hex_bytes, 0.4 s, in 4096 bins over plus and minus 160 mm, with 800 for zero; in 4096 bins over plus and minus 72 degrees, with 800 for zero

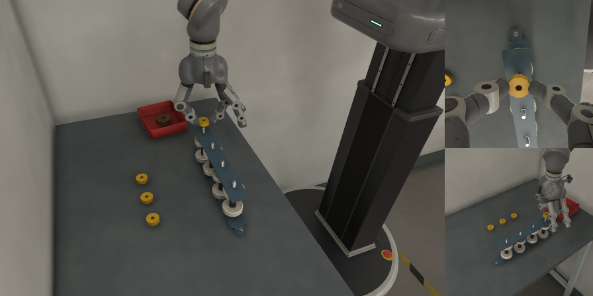R -36 486 715, 0 100 0, 98 0 19, 22, tips 0 -24 175, 30 107 171, 0 22 177, -30 94 176. Base. Camera 629, 2 63 77, 100 -2 0

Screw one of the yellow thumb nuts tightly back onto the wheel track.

7FE80B81B800800800F2E800800800800800800800800800800800800800800800
